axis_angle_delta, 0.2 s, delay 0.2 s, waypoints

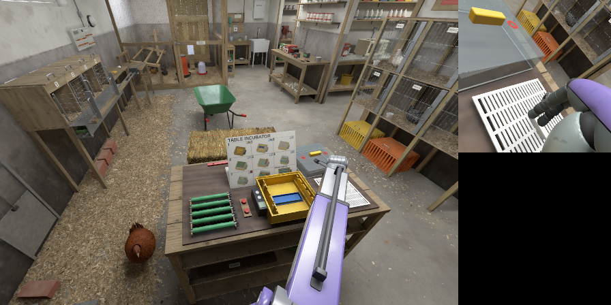R 521 -563 976, 1 0 -100, 39 -92 0, 57, tips 15 11 123, 24 83 123, 6 83 123, -8 31 78, -18 33 70. Base. Camera 38 144 1696, 75 -23 -62, -29 -96 0

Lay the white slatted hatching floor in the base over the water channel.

position: -0.8 -6.0 -1.8; rotation: -0.01 0.03 -1.00 16.9; gripper: 5.7; thumb: 0.0 0.0 0.0; index: 0.0 0.0 0.0; middle: 0.0 0.0 0.0; ring: 0.0 0.0 0.0; little: 0.1 -0.1 -0.1
base: 0.0 0.0 0.0
